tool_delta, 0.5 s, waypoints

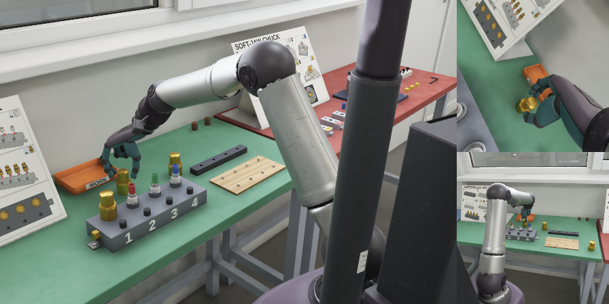R -251 586 1054, 0 100 0, -98 0 22, 41, tips 15 19 124, 24 75 125, 7 75 126, -10 40 66, -22 39 59. Base. Camera 644, 1 44 90, 100 -2 0

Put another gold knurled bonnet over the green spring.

R500501501500500500488t500506500i500494500m500493500r500500500l500500500 B500500500
